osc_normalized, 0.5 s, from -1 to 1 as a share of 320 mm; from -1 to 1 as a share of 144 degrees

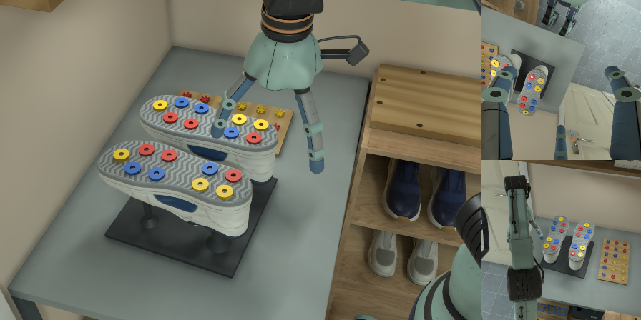R 302 166 415, 0 0 -100, 0 100 0, 142, tips 0 -82 147, 71 41 147, -71 41 147. Base. Camera 98 691 895, 32 -64 -70, -89 -45 1

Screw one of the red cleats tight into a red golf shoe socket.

[0.000, 0.000, 0.000, 0.000, 0.000, 0.000, -1.00, 0.000, 0.000, 0.000, 0.000, 0.000, 0.000, 0.000, 0.000, 0.000, 0.227, -0.115, 0.065]
